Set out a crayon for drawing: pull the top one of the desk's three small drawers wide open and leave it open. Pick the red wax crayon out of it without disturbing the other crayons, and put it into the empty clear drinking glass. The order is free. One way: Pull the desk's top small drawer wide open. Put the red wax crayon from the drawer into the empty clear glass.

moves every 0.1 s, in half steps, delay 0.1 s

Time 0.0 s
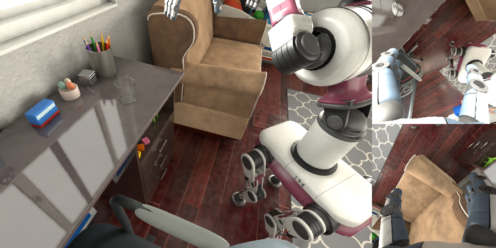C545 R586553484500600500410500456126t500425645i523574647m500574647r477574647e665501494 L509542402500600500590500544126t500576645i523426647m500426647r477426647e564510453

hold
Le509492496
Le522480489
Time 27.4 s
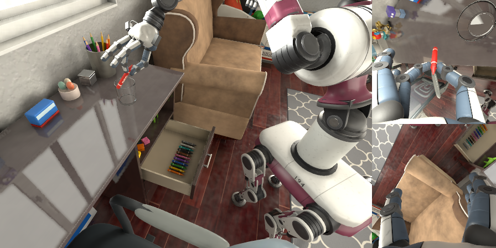C545 R587553484500600500410500456126t500425645i523574647m500574647r477574647e665502494 L459583391463581455553558561006t500512644i523421645m500489645r477422645e550511448

L480484526519486472500e448520483
L482488527519486472500e442522477
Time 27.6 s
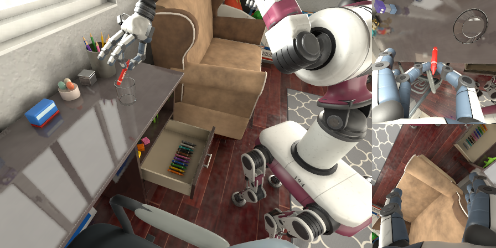C545 R587553484500600500410500456126t500425645i523574647m500574647r477574647e665502494 L457581394474587459555548568006t500512644i523421645m500489645r477422645e545513446

L482496531521486472500e441520470
L483500534520486474500e441514461
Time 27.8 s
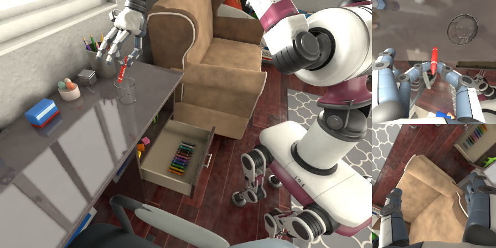C545 R586553484500600500410500456126t500425645i523574647m500574647r477574647e665502494 L456581397483591463556540573006t500512644i523421645m500489645r477422645e539516443

L483510534517486475500
L484518537516488477500
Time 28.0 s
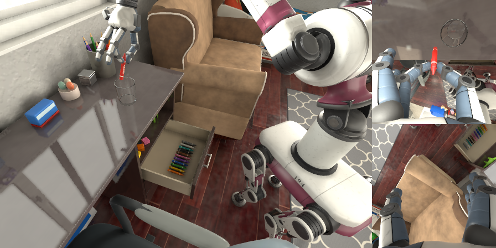C545 R587553484500600500410500456126t500425645i523574647m500574647r477574647e665501494 L454581402496595470555527579006t500512644i523421645m500489645r477422645e533517439

L489524535514488480500
L492524534511490483500
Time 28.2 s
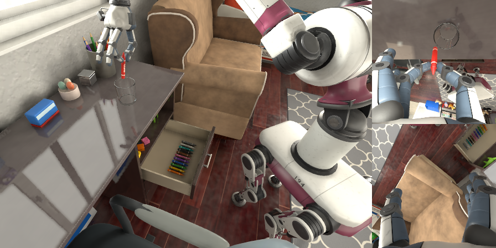C545 R586553484500600500410500456126t500425645i523574647m500574647r477574647e665502494 L453583404503597474554520582006t500512644i523421645m500489645r477422645e528520435

L494514520
hold
